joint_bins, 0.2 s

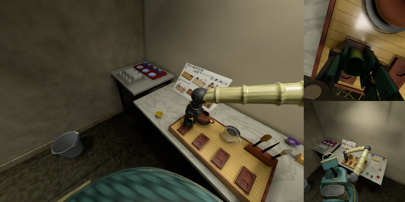R joints 114 32 59 121 -80 -65 106, 602 -47 88, 0 0 -100, -42 -91 0, 32. Torso joints 618. Base. Camera 128 31 653, 69 28 -67, 38 -93 0

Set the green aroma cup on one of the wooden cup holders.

128 128 128 128 128 128 128 107 128 128 128 128
